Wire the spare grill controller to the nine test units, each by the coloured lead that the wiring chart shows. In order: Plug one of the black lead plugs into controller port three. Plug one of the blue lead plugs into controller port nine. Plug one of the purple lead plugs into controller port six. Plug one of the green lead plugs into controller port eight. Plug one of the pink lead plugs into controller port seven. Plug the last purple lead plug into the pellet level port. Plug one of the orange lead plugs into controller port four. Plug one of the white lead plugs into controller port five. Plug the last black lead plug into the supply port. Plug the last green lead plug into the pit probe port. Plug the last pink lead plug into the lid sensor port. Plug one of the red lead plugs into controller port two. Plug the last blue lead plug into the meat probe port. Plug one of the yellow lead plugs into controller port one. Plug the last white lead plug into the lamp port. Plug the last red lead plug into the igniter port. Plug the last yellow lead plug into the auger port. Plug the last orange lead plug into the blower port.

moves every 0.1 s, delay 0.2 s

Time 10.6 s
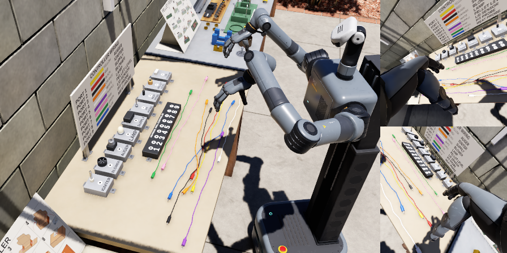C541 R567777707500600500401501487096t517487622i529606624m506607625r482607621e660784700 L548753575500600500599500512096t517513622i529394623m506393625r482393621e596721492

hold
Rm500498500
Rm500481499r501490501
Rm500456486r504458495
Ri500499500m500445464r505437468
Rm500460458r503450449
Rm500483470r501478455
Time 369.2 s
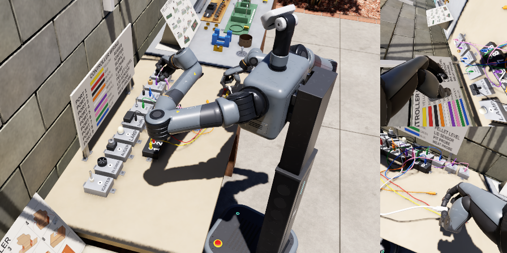C541 R558817686492595469404501528000t516533607i525555608m506545563r486543557e666763657 L475759628439579495507499400025t517474624i525432625m506432625r487460567e479735521

R469477482483494505500 L515499514
R469477482483495505500 L510499509
R469478482484495505500 L504499504500501499500
R467479481484494505500
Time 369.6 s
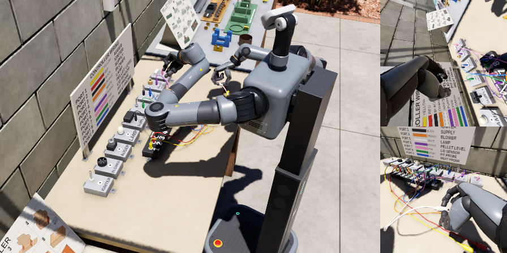C541 R544807677490583445402501519000t516533607i525555608m506545563r486543557e656767666 L483759636439579495507499400025t517474624i525432625m506432625r487460567e478736532

R464483479483494505500 L500500499500500500500
R462486478483494505500 L500500499
R461488477484494505500 L500500500
R460489477484495505500
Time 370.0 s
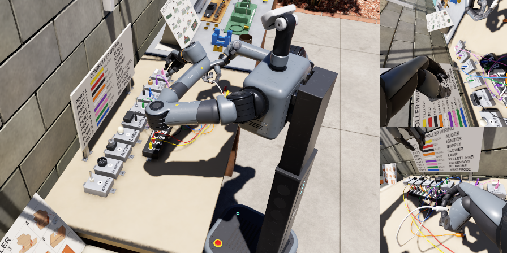C541 R532798669491568428401499512000t516533607i525555608m506545563r486543557e643773671 L484759637439579496506499400025t517474624i525432625m506432625r487460567e478736534

R460489476484495505500
R460489475484495506500t504511495
R459490475484495506500
R459490476483494505500
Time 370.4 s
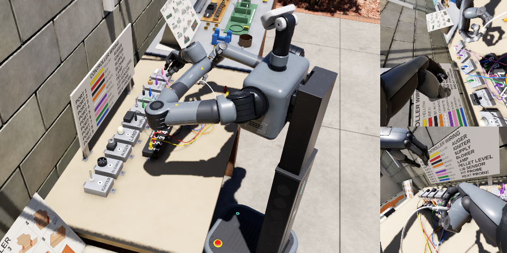C541 R513791657495545411400493503000t516533607i525555608m506545563r486543557e625780672 L484759637439579496506499400025t517474624i525432625m506432625r487460567e478736534

R459490476484494505500
R459490475484495505500
R461490475484495504500
R465490477486495504500
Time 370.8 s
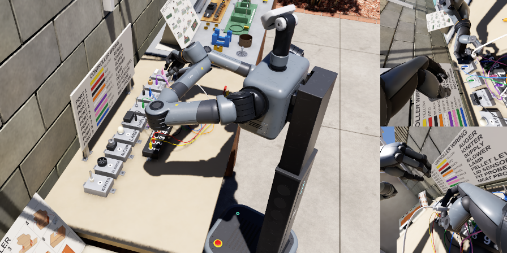C541 R495786645501521402401486496000t516533607i525555608m506545563r486543557e604785667 L484759637439579496506499400025t517474624i525432625m506432625r487460567e478736534

R473493483490497503500
R483496489493499502500
R492498496
R498498500499500501500
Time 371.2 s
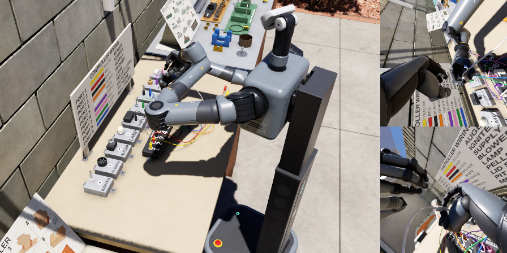C541 R480782635508501400402479492000t516533607i525555608m506545563r486543557e586785660 L483759637439579496506499400025t517474624i525432625m506432625r487460567e478736534

R501499500500500500500
R501500500
hold
hold
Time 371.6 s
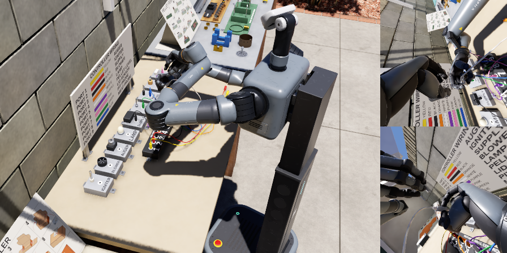C541 R478781634508498400403478492000t516533607i525555608m506545563r486543557e583785659 L484759637439579496506499400025t517474624i525432625m506432625r487460567e478736534

L500506500
L499513500500500501500
L499520500500499502500
L499524500500499502500e501507497
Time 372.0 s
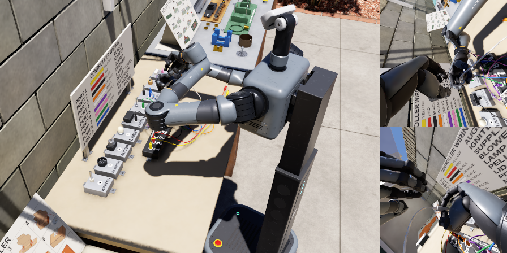C541 R478781634508498400403478493000t516533607i525555608m506545563r486543557e583785659 L484760637439579495506499400025t517474624i525432625m506432625r487460567e478736534

R500500499 L498525500
L499522500500500501500
L501517500500500501500
L502513499
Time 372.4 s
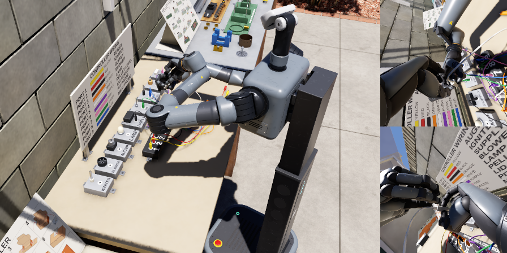C541 R478781634508498400403478493000t516533607i525555608m506545563r486543557e584785659 L483770637437578495507499400025t517474624i525432625m506432625r487460567e479740533

L502508500
L501505501
L501503500
hold
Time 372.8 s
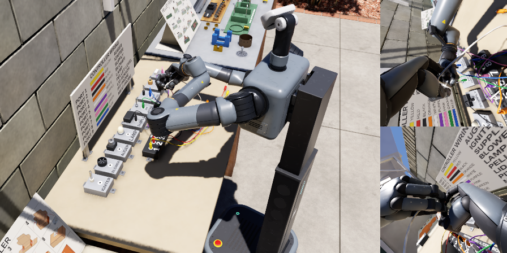C541 R478781634508498400403478493000t516533607i525555608m506545563r486543557e584785659 L483775637436577495507499400025t517474624i525432625m506432625r487460567e479743533

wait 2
Lt500494500i500505500m500505500
hold
Li500505500m500505500
Rt505511495i499490495 L500500500t500495500i500505500m500505500
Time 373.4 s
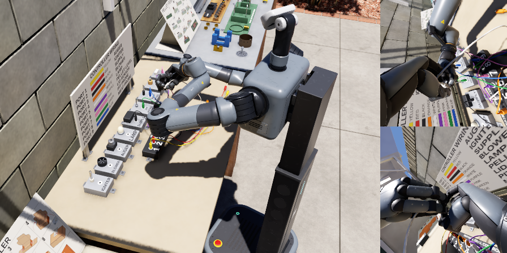C541 R478781634508498400403478493000t516533607i525555608m506545563r486543557e583785659 L484776637436577495507499400023t517473624i525433625m506434625r487460567e480743533

Lt500495500i500505500m500505500
Lt500501500i499505500m500505500
Li500502500m500505500
Li500500499m500505500
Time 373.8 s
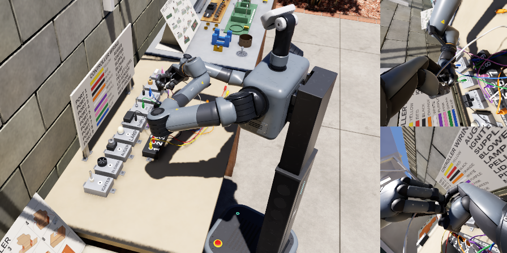C541 R478781634508498400403478493001t517533607i525555609m506545563r486543557e583785659 L484776637436577495507499400010t516467624i525440625m506441625r487460567e480743533

Lm500506500
Lt501492498i500504499m500501499r500500499
R500500501 Lt501486496i499507498m500502497r500500497
Lt502484495i499508498m500504496
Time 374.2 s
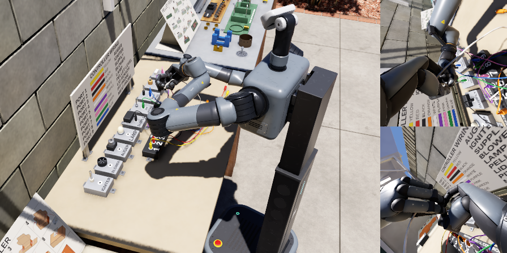C541 R478781634508498400403478493001t517533607i525555609m506545563r486543557e583785659 L484776637436577495507499400010t516470624i525441624m506446625r487460567e480743533

Lt501487496m500506496r500500497
Lt501489497m500507497r500500497
Lr500500497
Lr500500497
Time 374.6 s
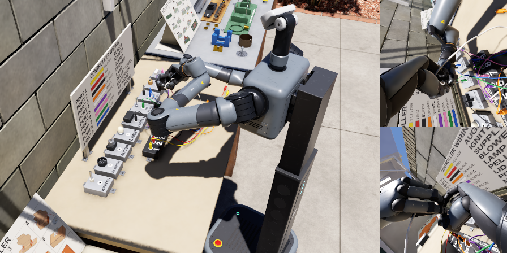C541 R478781634508498400403478493001t517533607i525555609m506545563r486543557e583785659 L483776637436577495507499400004t517465623i524443624m506444624r487460564e480743533

Lr500500497
hold
Lr500499498
Rt502506498i500495497 Lr500499498
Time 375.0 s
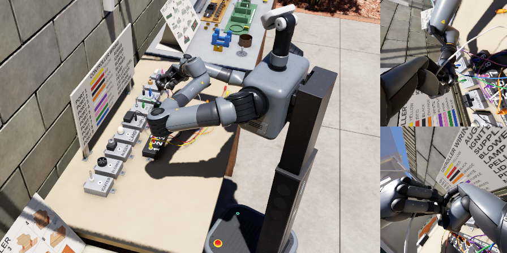C541 R478781634508498400403478493001t517533607i525555609m506545563r486543557e583785659 L484776637436577495507499400004t517465623i524443624m506445624r487460560e480743533

R500499500t501500500i500499500
R500499500501500501500t500499500i500501500
Rt500499500i500502500 Lr500499499
R499501501500500500500t500498499 L501499500
R497504502t501498499i500503500 L502497500
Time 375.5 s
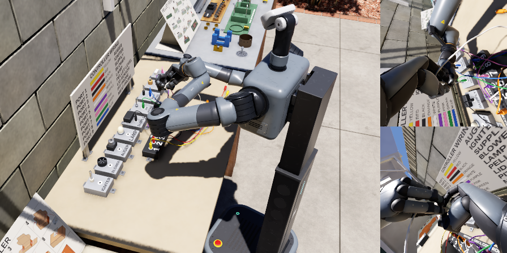C541 R478781634508498400403478493003t517531608i525556609m506545563r486543557e583785659 L484776637437577495507499400004t517465623i524444624m506445624r487459557e480743533

R495506508t501494500i501508500m500499504r500499504 L504495500
R495506518m500498507r500498506 L504495500
R495504524t500499501m500498507r500498507
R497503524t500502500i500501500m500500506r500499505 L501498501
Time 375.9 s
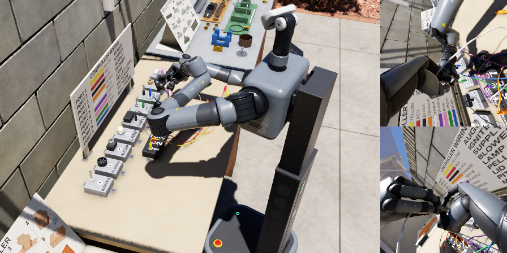C541 R477782636508498400403478493008t517528607i525560609m506545564r487542558e581784659 L485775637436577495507499400004t517465623i524444624m506445624r486458557e480743533

R498502517m500501504r500500504
Rm500501503
Rm500500502 L500500499
hold
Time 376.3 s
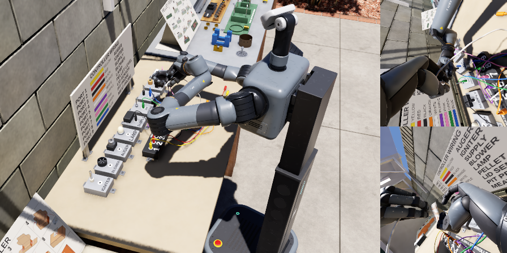C541 R475784645508498400403478493011t518527608i526565609m506544573r487540565e576779662 L485774638436577495507499400004t517465623i524444624m506445624r486458557e479743534

Lt500490497r500499500
hold
R501500501
R506500504503501499500 L497500498500501499500
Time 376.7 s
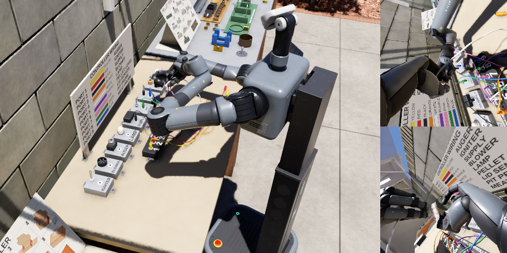C541 R475784645508499400403478493010t518528608i526565609m506544575r487541566e576779662 L485774637436577495507499400004t517465623i524444624m506445624r486457556e480743534

R512500509506502499500 L492501494500502497500
R521502517509504497500 L485503490499504494500
R529503523512506495500 L480504487499505492500
R534504526515507494500 L477504485500506490500
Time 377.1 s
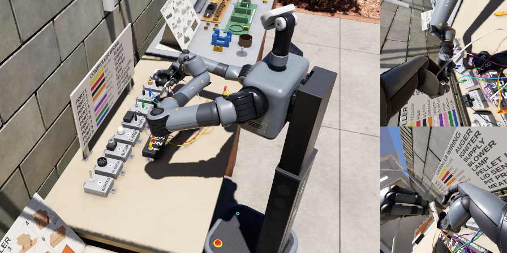C541 R477784647506503400402479493010t518528608i526565609m506544575r487541566e580780664 L483774636438578496506499400004t517465623i524444624m506445624r486457556e479743531

R535504528516507494500 L476503484500506490500t500488496i500506498m500507496
R535504528515507494500e544494517 L474504483500506490500t500486496i499507498m500508496
R535504528515507494500 L474505483500507490500t501485495i499508497m500509495
R535505528515507494500 L473505483500507490500
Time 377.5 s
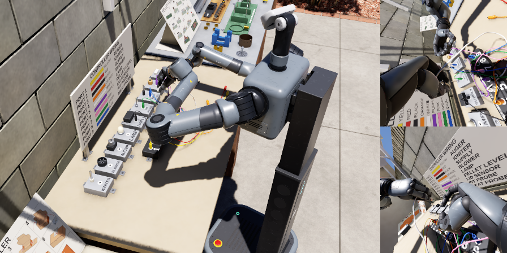C541 R491787659497524403401487500010t518528608i526565609m506544575r487541566e598782670 L474776630449586500497498400004t517465623i524444624m506445624r486457556e480739518

R535505527516507493500 L474505483500506490500
R535505527516507493500 L474505484499506490500
R536505528515507494500 L474506484499506489500
R535505528515507494500 L474508484500506489500
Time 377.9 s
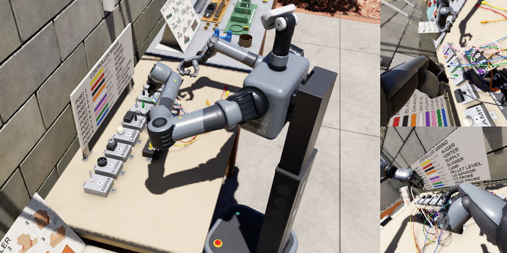C541 R506789672490546412401495509010t518528608i526565609m506544575r487541566e617777676 L464779623463593504487499401003t516465623i524445624m506445624r486457556e482734508

R534505527516507493500 L474511484500506490500
R534505527516507493500 L475514484499507490500
R534506527515507494500 L475515484499507490500
R534508526515506494500 L475515485500506490500
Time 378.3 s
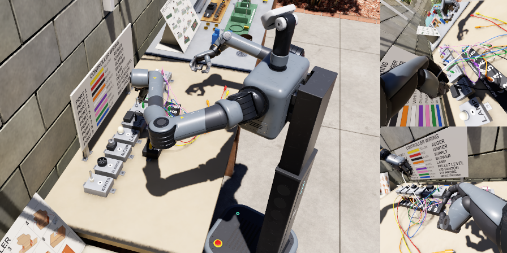C541 R521792685486567427402501520010t518528608i526565609m506544575r487541566e633771678 L453783616478597507478502403003t516465623i524446624m506445624r486457556e483731505

R533511525516507493500 L475515485500506490500
R531516523516507493500e527484493 L478516486499506491500e496508516
R529520522516507494500e524486492 L482518489499505493500e496508516
R529522523516507494500 L488522493500503496500e497510514
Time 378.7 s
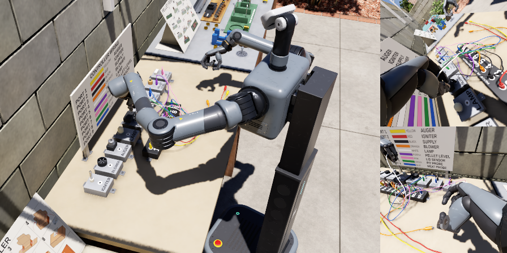C541 R535796698486583446405504531010t518528608i526565609m506544575r487541566e646764677 L442789609495600508469506405003t516465623i524446624m506445624r486457556e482735509

R529522523515507493500 L495526497500501498500
R529522522515507493500 L499528498t500490497i500504499m500506498
R528523520516507494500 L500528499
R523526517515507494500 L499526500i500505498m500506497
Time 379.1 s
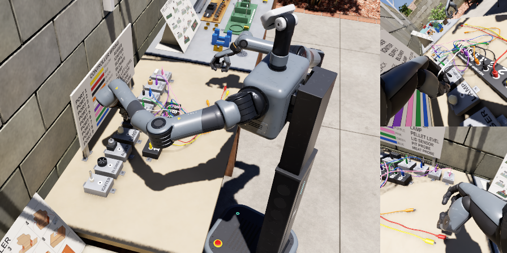C541 R548806709490594469409504541010t518528608i526565609m506544575r487541566e656759673 L437799606503600508464508407003t516465623i524446624m506445624r486457556e481739514

R517529512513506495500 L500524500
R510532507511505496500 L500521500
R504532502509504496500 L500517500
R500524500506503497500 L500511500
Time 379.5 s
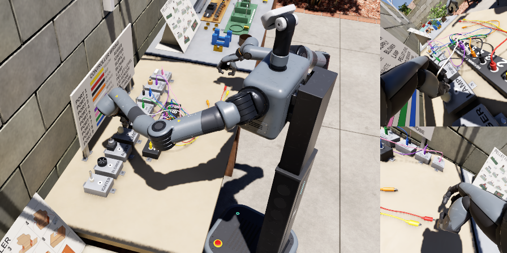C541 R558817717496599491414501550010t518528608i526565609m506544575r487541566e661760667 L437810606503600508464508407003t516465623i524445624m506445624r486457556e482745517

R500516499504502499500 L500507500
R500508499 L500503500
R500502500
L500500500
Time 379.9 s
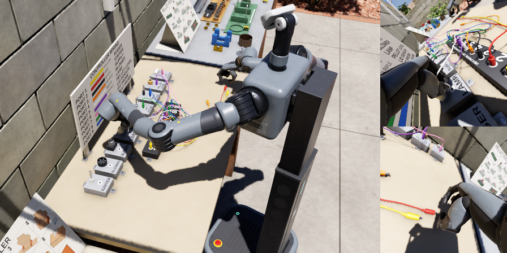C541 R559828718499600501416499554010t518528608i526565609m506544575r487541566e660767663 L437816606503600508464508407003t516465623i524445624m506445624r486457556e482747518

hold
R500501500
R499504497 L500501500500501499500
R499508494500500499500 L500502500499501499500
R498513493 L500503500
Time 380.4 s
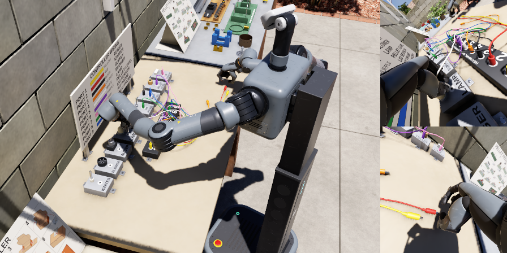C541 R559829718499600501416499554010t518528608i526565609m506544575r487541566e659767662 L437816606503600508464508407003t516465623i524445624m506445624r486457556e482747518

R498516494 L500503499
R499514495 L500503499
R500510497 L500503500
R500507500 L500503500
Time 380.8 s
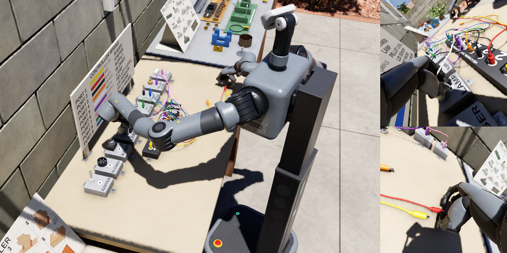C541 R559834715500600501416499554010t518528608i526565609m506544575r487541566e658770660 L437818606504600507464508407003t516465623i524445624m506445624r486457556e482748519

R500506500 L500504500
R500503500 L500504500
hold
L500503500t502488496i500506498m500507497
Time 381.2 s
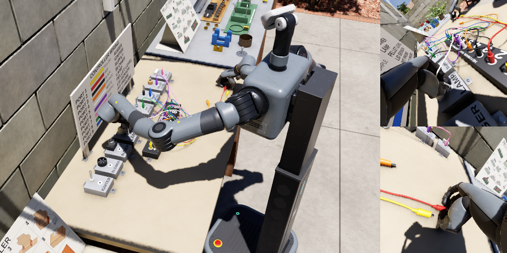C541 R559837714500600501416499554010t518528607i526565609m506544575r487541566e657772659 L437819606503600507464508407003t516465623i524445624m506445624r486457556e482749520

Lt502486495m500508496
Lt502484495i499507497
Rt499500501 Lt501485495
L500503499t502483494i499509496m500509495
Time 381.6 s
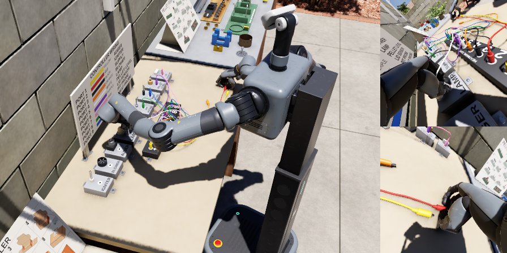C541 R559837714500600501416499554010t518528607i526565609m506544575r487541566e657772659 L437819606503600507464508407003t516465623i524445624m506445624r486457556e482749520

L500505499t502482493m500510495
L500507499t502481493
L500510499
L500512498
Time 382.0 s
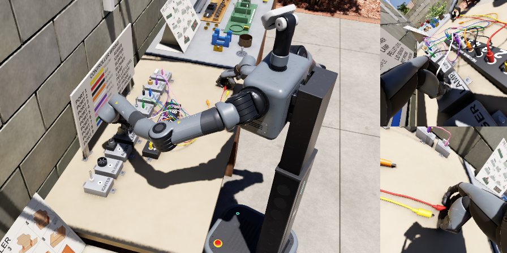C541 R559837714500600501416499554010t517528607i526565609m506544575r487541566e657772659 L437819606503600507464508407002t516465623i524446624m506445624r486457556e482749520

L501513498
L501513498e499502503
hold
Rt500499501 L500511498499501499500t503481493
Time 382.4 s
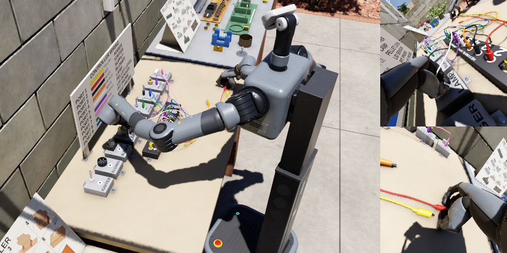C541 R559837714500600501416499554009t517529607i526565609m506544575r487541566e657772659 L437821606503600508464508407002t516464623i524446623m506445624r486457556e483750520

hold
Rt500498501
Rt500501501i500497500
Rt500504500i500495500
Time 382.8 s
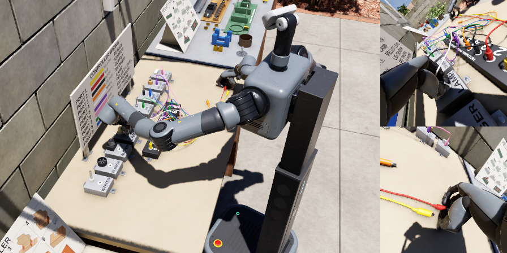C541 R559837714500600501416499554009t517529607i526565609m506544575r487541566e657772659 L437821606503600508463509408002t517464623i524446624m506445624r486457556e482749521

Ri500495500
Ri500495500 L500511498
R498502500i500495500 L500511497
Rt500502500i500497500
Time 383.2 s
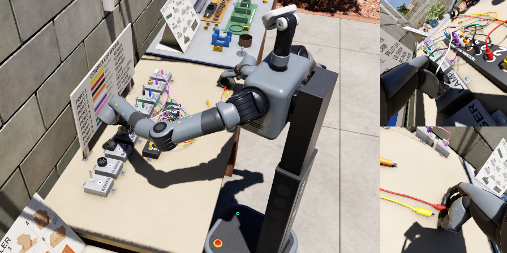C541 R559837714500600501416499554003t517532607i525560609m506544575r487541566e657772659 L437821606503600508463508408002t517464623i524446624m506445624r486457556e482749521

Rt500499500i500499499
Rt501502499i500498498m500500497r500500497
hold
R498501500t501503499i500496498m500500497r500500497
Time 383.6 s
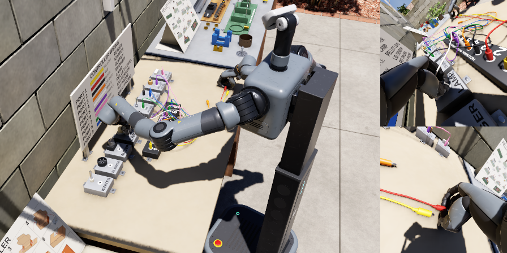C541 R559837714500600501416499554002t517532607i525558609m506544575r487541566e657772659 L437821606503600508463509408002t517464623i524445624m506445624r486457556e482749521

R498501500i500496499m500500497r500500497
hold
Rm500500497r500500497
hold
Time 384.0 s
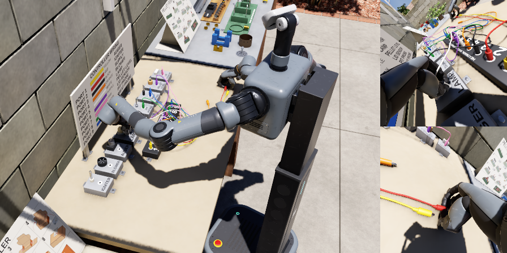C541 R559837714500600501416499554001t517533607i525557608m506544570r487541562e657772659 L437821606503600508463509408002t517464623i524445624m506445624r486457556e483749521

Rm500500497r500501498
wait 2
R499498500t501506498i500494497r500501499 L500506498t501490497i500504499m500505498
R499493500499499500500t501509496i499491495m500501499 L500501499500500500500t500501500i500501500m500501500
R498484501496498501500t501510496i499491495m500501498r500501498 L500501499i500499500m500499500
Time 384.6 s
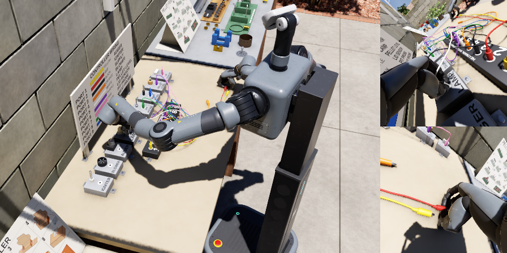C541 R559837714500600501416499554001t517533607i525557609m506544566r487542559e657772659 L437821606503600508463509408002t517464623i524445624m506445624r486457556e482749521

R499476500493497503500t502511496i499490495 L500501500t500501500i500499500m500499500
R495472496490496504500m500500498 L500498500t500502500i500498500m500498500
R489472491487494505500 L500494500t500503500i500498500m500498500
R482473485485493506500 L500486500t500508500i501490499m500490499r500502504
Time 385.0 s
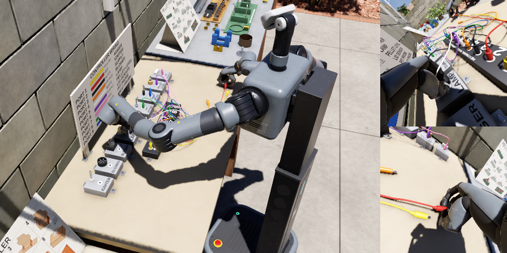C541 R559831714498600496415501552000t516534607i525556608m506545565r486543557e659767663 L437821605503600508463509408006t517465623i524443624m506443624r486457556e483749520

R477475479484493506500 L499478500i501491500m500489499r500503506
R474476476484493506500 L500470500m500493500r500502507
R473476476484493507500 L501464500r500501505
R473476476484493507500 L502461501m500501501r500500504e497480491
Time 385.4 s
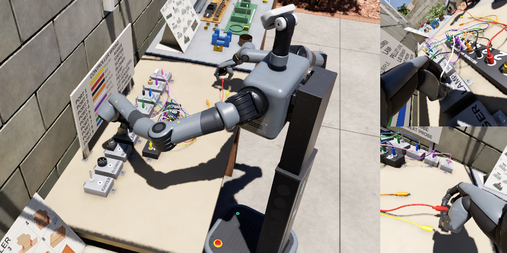C541 R551820707492596474410504544000t516534607i525556609m506545563r486543557e658760670 L437815606503600508463508408021t516472623i525435624m506434624r487459560e482747518

R473477476483493506500 L505461503500499501500t500500501
R473478476483492506500 L511464507500497504500i500499500
R473478475484492507500 L517466511500496506500r500500501
R473479474484493507500 L521467512500495508500
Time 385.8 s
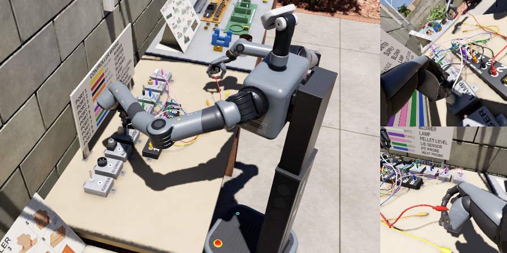C541 R540809696487586451406505533000t516534607i525556609m506545563r486543557e651762675 L438799606502600508463508407024t516474623i525433624m506432625r487460566e481739514

R471480473483493506500 L523467513501494509500
R469483472483493506500 L524469514501494508500
R466486470484493507500 L524470515501494508500
R465489468484493507500 L524471516501494509500e500484498
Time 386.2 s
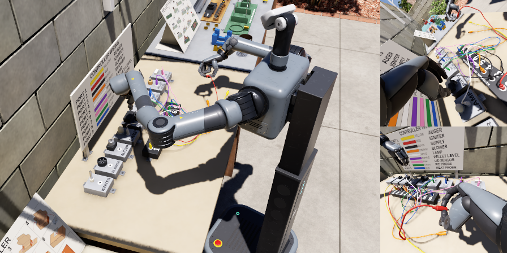C541 R527799684487570430402503521000t516534607i525556609m506545563r486543557e640768677 L446784611489599508470504405024t516474624i525432624m506433625r487460567e482731507

R465490467484493506500 L525474516500494509500e499485501
R464490467484493506500e481511497 L528479517500493510500e498492505
R464489467484493507500e461516490 L530483518500492511500
R464489467484493507500 L531486519501492511500
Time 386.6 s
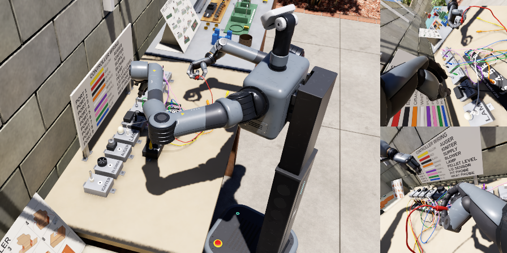C541 R513793669490549414401498510000t516534607i525556609m506545563r486543557e625776676 L456772618475597506479501402024t516474624i525432624m506433625r487460567e482725505

R463490466484493506500 L531488520501492512500
R464491466484493506500 L531490520501492512500
R464490466484493506500 L531488521501492512500
R465490468485494506500 L530489520501492512500
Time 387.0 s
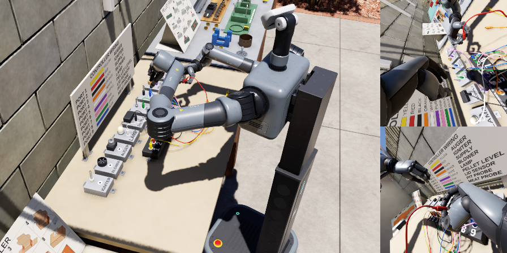C541 R497788653497526404400490500000t516534607i525556609m506545563r486543557e608782671 L469765626458591502491498400024t516474624i525432624m506433625r487460567e480725511

R469491470487494506500 L528489518501493511500
R477494477490496504500 L521492513500495508500
R485496485493498502500 L514495508500497505500
R493498493497499501500 L507498504500498503500
